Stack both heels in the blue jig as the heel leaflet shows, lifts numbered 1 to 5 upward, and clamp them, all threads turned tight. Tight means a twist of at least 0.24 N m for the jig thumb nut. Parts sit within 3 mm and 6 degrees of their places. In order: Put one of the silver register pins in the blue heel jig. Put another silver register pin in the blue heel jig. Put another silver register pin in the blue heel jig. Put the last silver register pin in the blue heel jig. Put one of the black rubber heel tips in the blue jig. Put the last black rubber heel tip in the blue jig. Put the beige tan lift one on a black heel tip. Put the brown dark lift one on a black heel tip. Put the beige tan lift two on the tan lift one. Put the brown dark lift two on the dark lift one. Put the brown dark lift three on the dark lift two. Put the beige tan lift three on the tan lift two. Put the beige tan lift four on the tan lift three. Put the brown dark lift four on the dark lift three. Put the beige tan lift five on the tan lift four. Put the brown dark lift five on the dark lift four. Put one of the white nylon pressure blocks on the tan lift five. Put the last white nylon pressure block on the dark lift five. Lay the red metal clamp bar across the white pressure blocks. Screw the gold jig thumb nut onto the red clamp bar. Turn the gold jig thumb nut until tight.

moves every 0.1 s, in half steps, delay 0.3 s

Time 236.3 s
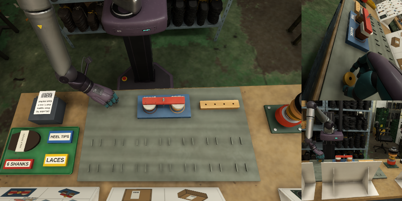C567 R439689331500600499595500469021t515522624i515572626m506543574r490540566l478539560e420555365

Rt500504500i501495499r500500499l500500499
Rt500512498i501490497m500500498r500500497l500500498
Rt501519496i502485495m500500497l501500497
Rt501519495i502484495m500500497r500500497
Rt502519495i503483495m500500497r500500497l501501497
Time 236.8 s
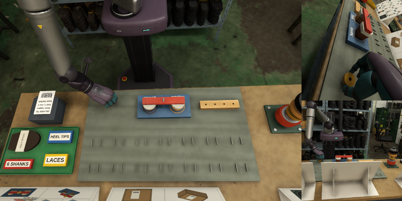C567 R439689331500600499595500469019t515522625i515568626m506543574r490540565l478539559e420555365

Ri502483495m500500497r500500497
Rm500500497r500500497l501500498
Rm500500497r500500497l500500498
hold
Rm500500497r500501497l500500498
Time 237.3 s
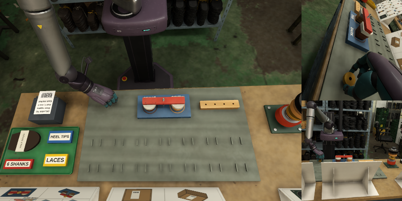C567 R439689331500600499595500469017t515523624i515567625m506543569r490540561l479540555e420555365

R500496503
R501486501m500500497l500501498
R506472500
R527454496m500501498r499501499
R554438491
R582432485500498500500
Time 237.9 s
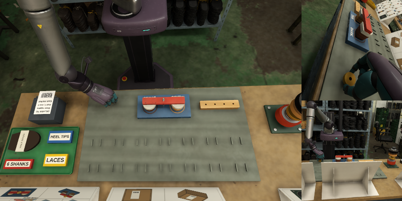C567 R439688331500600499595500469017t516523624i515567625m507544565r490541557l479540552e421553366

R603432481m500501499r500501499l500501499e569450518
R612434478501496501500e569454518
R614436478
R616442479500496500500
R620450478
